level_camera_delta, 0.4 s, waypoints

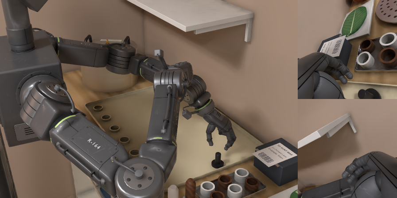R 49 491 1059, -41 34 84, 90 1 44, 35, tips 13 15 104, 20 63 105, 6 63 105, -8 34 55, -18 33 50. L 199 747 1037, 0 100 0, -93 0 37, 36, tips 13 -15 104, 20 -63 105, 5 -64 105, -8 -34 55, -18 -33 50. Base. Camera 832, -2 49 87, 100 3 0

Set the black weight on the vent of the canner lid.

R500500500500500500501t500500500i500501500m500501501r500500500l500501499 L501544498500499499501t500500500i500500500m500500500r500500500l500500500 B500500500
